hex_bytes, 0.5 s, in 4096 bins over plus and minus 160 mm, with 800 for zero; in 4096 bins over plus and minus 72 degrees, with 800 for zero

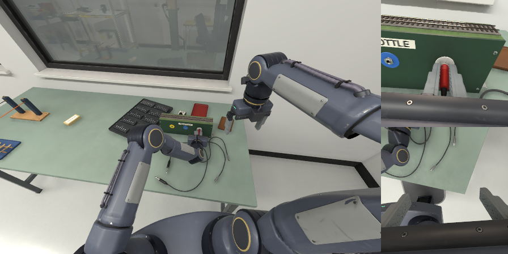R 191 383 346, 0 100 0, 98 0 18, 110. L 54 674 584, 14 26 95, 99 0 -15, 13. Camera 1549, 0 73 68, 100 0 0

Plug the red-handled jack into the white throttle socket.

7FE7FF7FF800800800000805801810800800800BAA
